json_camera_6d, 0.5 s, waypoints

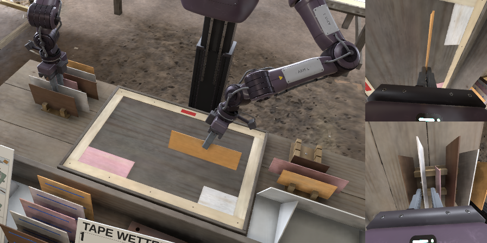R -462 -134 1290, -9 68 72, 33 -67 67, 24. L 80 76 1156, -43 75 51, -28 42 -86, 2. Base. Camera 979, 9 -68 -73
{"right": {"position": [-0.462, -0.134, 1.290], "rotation": [-0.942, -0.293, 0.166, 0.326, -0.667, 0.670], "gripper": 0.024}, "left": {"position": [0.080, 0.076, 1.156], "rotation": [0.859, 0.511, -0.032, -0.283, 0.422, -0.861], "gripper": 0.002}, "base": [0.000, 0.000, 0.000]}

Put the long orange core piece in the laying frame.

{"right": {"position": [-0.462, -0.134, 1.290], "rotation": [-0.941, -0.294, 0.165, 0.326, -0.668, 0.669], "gripper": 0.024}, "left": {"position": [-0.014, 0.121, 1.108], "rotation": [0.844, 0.529, -0.088, -0.235, 0.218, -0.947], "gripper": 0.000}, "base": [0.000, 0.000, 0.000]}
